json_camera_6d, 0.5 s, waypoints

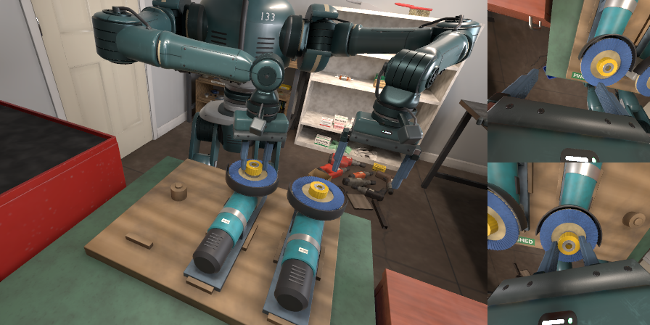R 25 3 592, -10 83 54, -99 -4 -12, 39. L 257 23 536, -10 83 54, -92 -28 26, 110. Base. Camera 1292, 10 -83 -54
{"right": {"position": [0.025, 0.003, 0.592], "rotation": [0.072, 0.549, -0.833, -0.992, -0.045, -0.115], "gripper": 0.039}, "left": {"position": [0.257, 0.023, 0.536], "rotation": [-0.369, 0.477, -0.798, -0.924, -0.279, 0.260], "gripper": 0.110}, "base": [0.000, 0.000, 0.000]}

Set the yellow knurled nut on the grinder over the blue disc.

{"right": {"position": [0.025, 0.005, 0.594], "rotation": [-0.906, 0.155, -0.394, -0.413, -0.528, 0.742], "gripper": 0.029}, "left": {"position": [0.257, 0.023, 0.535], "rotation": [-0.368, 0.477, -0.798, -0.924, -0.279, 0.260], "gripper": 0.110}, "base": [0.000, 0.000, 0.000]}
